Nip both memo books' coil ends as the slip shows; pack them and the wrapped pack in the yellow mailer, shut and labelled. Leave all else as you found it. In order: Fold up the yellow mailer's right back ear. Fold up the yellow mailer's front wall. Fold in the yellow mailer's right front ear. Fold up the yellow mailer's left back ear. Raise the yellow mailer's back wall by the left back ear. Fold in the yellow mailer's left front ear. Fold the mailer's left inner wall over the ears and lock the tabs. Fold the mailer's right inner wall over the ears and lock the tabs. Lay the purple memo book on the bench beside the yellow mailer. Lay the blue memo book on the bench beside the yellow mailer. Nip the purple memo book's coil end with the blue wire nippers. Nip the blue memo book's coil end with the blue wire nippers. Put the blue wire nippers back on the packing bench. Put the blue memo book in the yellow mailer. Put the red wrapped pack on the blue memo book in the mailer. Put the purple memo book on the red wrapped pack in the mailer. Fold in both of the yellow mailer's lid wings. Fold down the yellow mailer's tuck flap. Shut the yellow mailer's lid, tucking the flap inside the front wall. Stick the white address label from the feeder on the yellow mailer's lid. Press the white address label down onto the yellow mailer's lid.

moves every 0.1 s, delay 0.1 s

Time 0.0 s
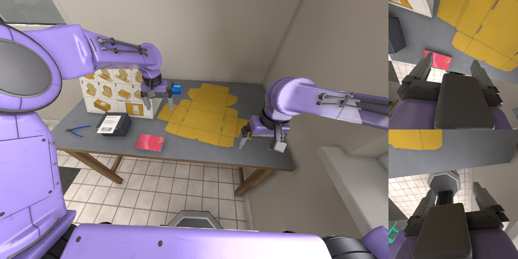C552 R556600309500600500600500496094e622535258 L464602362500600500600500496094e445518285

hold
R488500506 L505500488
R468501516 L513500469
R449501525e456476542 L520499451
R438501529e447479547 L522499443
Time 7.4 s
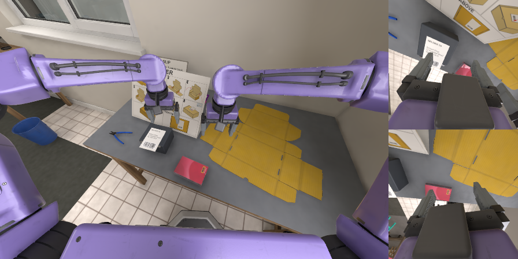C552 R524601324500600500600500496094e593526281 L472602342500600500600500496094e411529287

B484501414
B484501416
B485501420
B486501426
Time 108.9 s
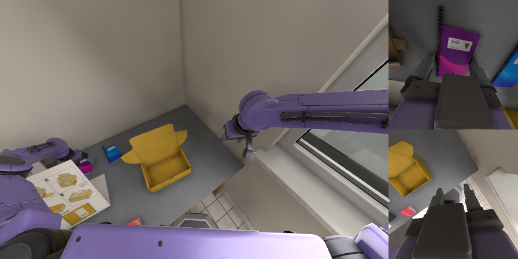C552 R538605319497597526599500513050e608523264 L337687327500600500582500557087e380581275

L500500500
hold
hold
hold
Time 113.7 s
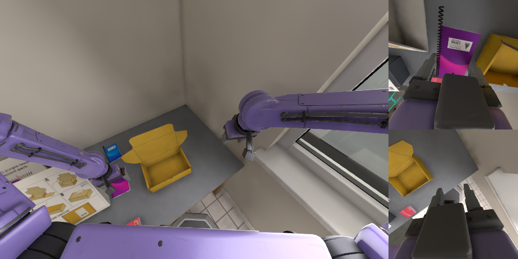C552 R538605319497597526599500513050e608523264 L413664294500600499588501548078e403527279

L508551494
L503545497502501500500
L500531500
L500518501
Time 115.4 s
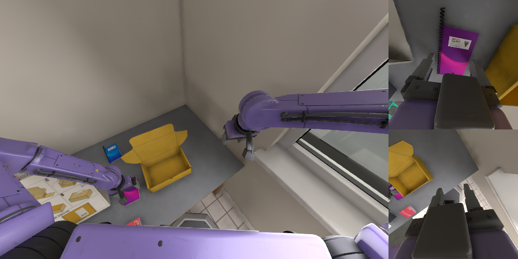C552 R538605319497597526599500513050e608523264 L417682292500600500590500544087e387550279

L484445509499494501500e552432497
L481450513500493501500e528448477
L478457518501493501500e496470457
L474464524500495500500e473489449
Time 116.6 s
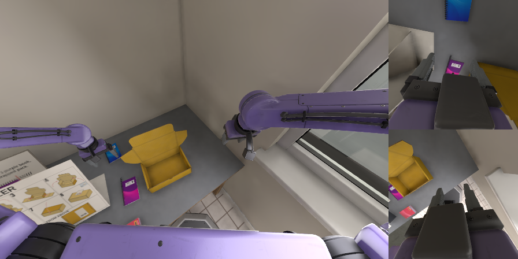C552 R538605319497597526599500513050e608523264 L390653323500600499585500553087e384537266

L467515548501499501500
L473526542501496501500
L478537535501493501500
L482546528501491500500
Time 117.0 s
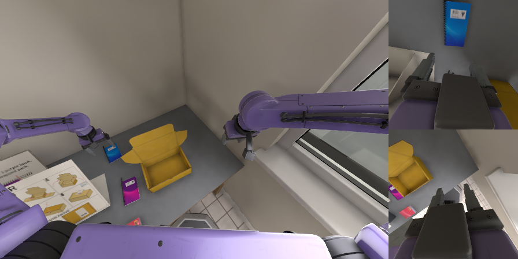C552 R538605319497597526599500513050e608523264 L378657340500600499584500554087e384549275

L487544521501492500500
L493530512
hold
hold
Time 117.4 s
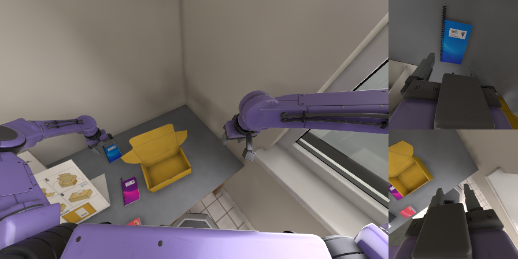C552 R538605319497597526599500513050e608523264 L373671348501600499579500562087e388562286

L501500500
hold
hold
hold
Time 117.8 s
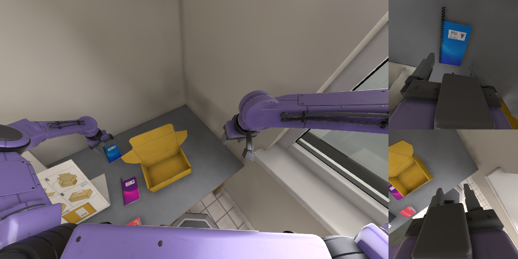C552 R538605319497597526599500513050e608523264 L373672348500600500579500562087e388563286

hold
L498512502
L496524503
L495534504
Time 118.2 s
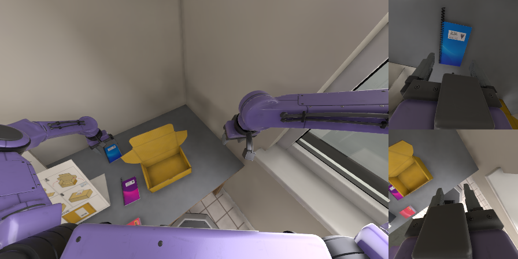C552 R538605319497597526599500513050e608523264 L373673348500600500579500562087e388563286

L495534504
L497528503
L499521501
L500512500
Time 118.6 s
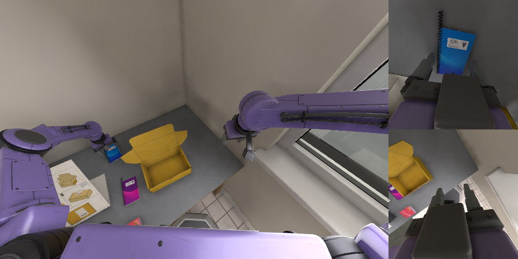C552 R538605319497597526599500513050e608523264 L371684349500600499579500562087e391573290

hold
hold
L500500501500500500493
hold
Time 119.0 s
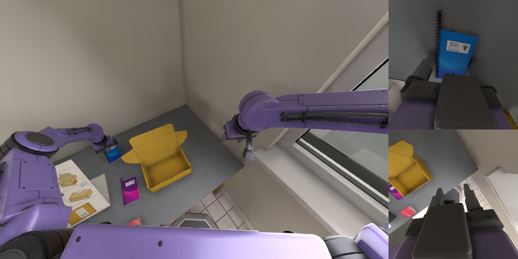C552 R538605319497597526599500513050e608523264 L371687350500600500579500562087e392576291

hold
hold
L500500500501500500492
hold
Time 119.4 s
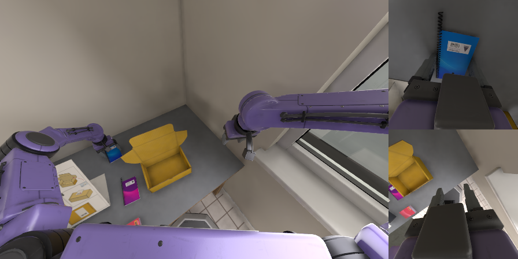C552 R538605319497597526599500513050e608523264 L371687350500600500579500562080e392576291

hold
hold
L500485500500500500493
L501470499500500500504e490476491
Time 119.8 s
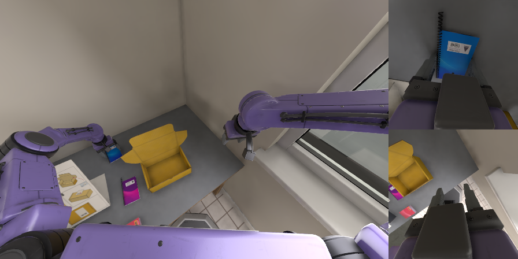C552 R538605319497597526599500513050e608523264 L371687350500600500579500562078e392576291

L505453494500502500500e485460484
L510448487499504500500e484454477
L516445480499506500500e484451472
L520447475499507500500
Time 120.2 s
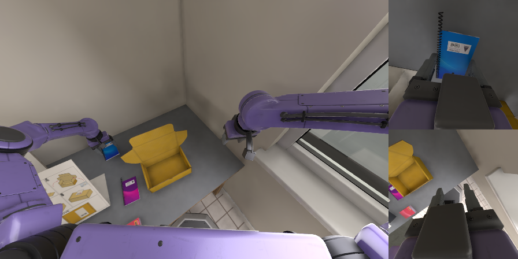C552 R538605319497597526599500513050e608523264 L373672348500600501580500559078e388565286

L525455468499507500500
L528465462499505500500
L533477454499503500500
L536486449
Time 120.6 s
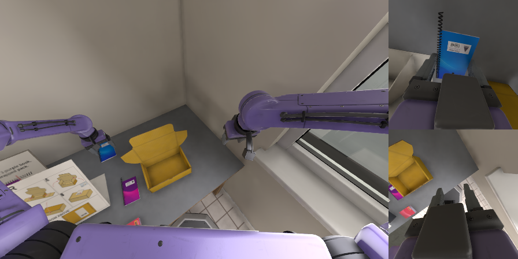C552 R538605319497597526599500513050e608523264 L381658337500600501584500554078e384549275

L538493445e505467476
L539496444e509468480
L539497443
L539497443
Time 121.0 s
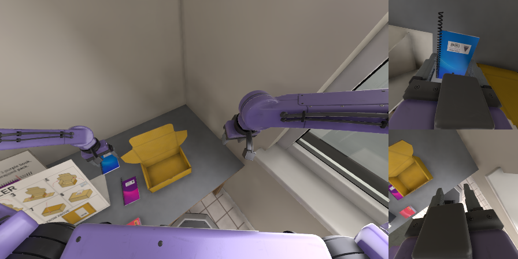C552 R538605319497597526599500513050e608523264 L394655319500600501585500553078e385537266

L539497443
L540499445e539465511
L542505452e552471530
L542511461e567479548
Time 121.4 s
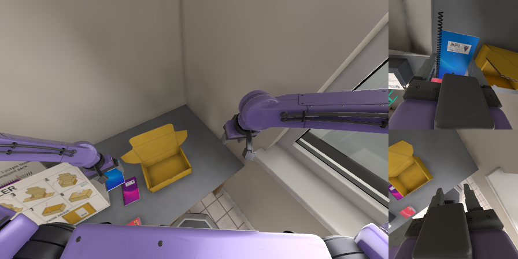C552 R538605319497597526599500513050e608523264 L407654301499600501585500553078e394525265

L532511475e555491542
L518507488e532498524
L506503496e508501507
Le499501501
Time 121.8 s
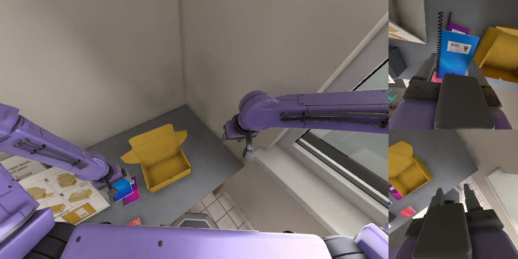C552 R538605319497597526599500513050e607523263 L417657292499600500585501553078e412519278

Le499500500
Le500500500
Le500500500
Le500500500
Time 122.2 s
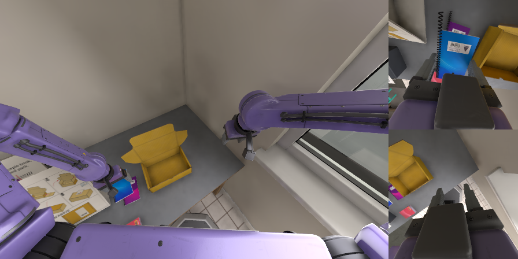C552 R538605319497597526599500513050e608523264 L417658292500600500585500553078e413520279

B499500500
B490500499
B475500497
B460501491
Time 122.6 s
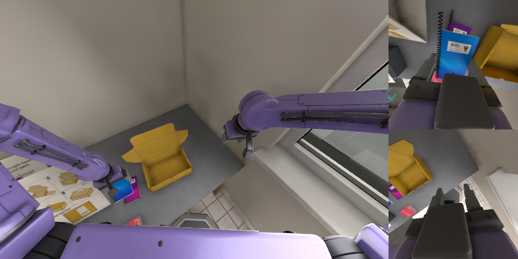C552 R538605319496597525599500513050e608523263 L417658291500600500585501553078e413520279

B452501483
B453502484
B463502486
B480502488
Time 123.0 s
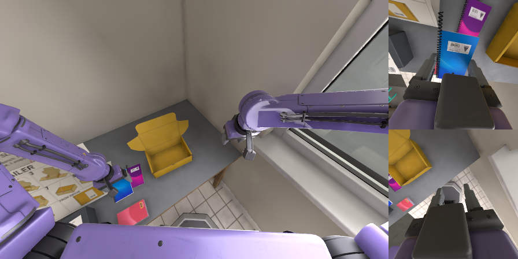C551 R538604320497596526599500513050e607523269 L417657293500600501585500553078e412520282

B493502499
B498502515
B496501534
R498499497 L499499497 B492501548
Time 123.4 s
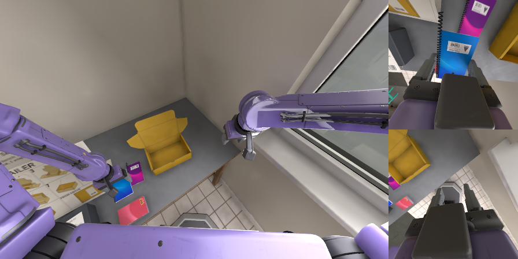C552 R538605319496597525599500513050e608523261 L417658291499600500585501553078e413520278

R497497494 L498498494 B490501560
B488501568
B487501576
L500501502 B487501580
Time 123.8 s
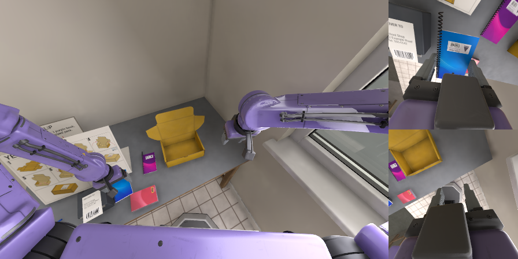C552 R538605319497597526599500513050e609523263 L417657292500600500585500553078e415520282

R500501501 B487500583
B487500581
B487500576
R500499499 B488501568
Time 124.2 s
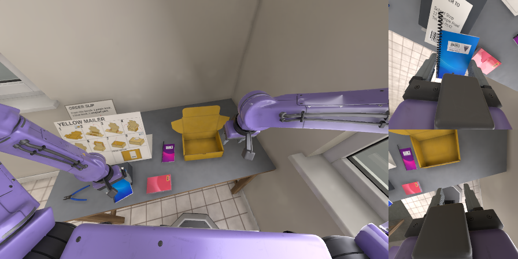C552 R538605319497597526599500513050e609523262 L417658292500600500585500553078e415520281

B490501559
B492501548
R502500501 B495501534
L501500501 B497501518
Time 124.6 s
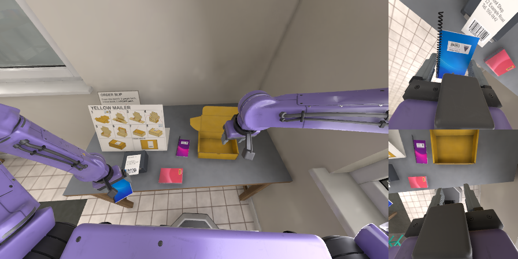C552 R538605319497597526599500513050e608523263 L417658292500600500585500553078e414520280

R501500500
R502500500 L502500501
hold
hold
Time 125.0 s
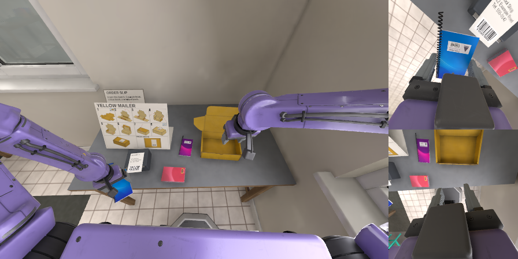C552 R538605319497597526599500513050e608523264 L417658292500600500585500553078e413520279

hold
hold
hold
hold
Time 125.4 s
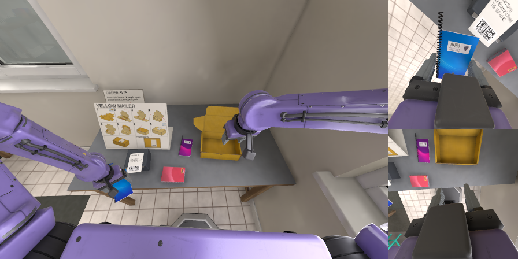C552 R538605319497597526599500513050e608523264 L417658292500600500585500553078e413520279

R502501500 L504500502 B500500500
R512507502498500500500 L520501511500504500500
R522514504495500499500 L540502520500508500500
R532520506493500499500 L557503527500512500500
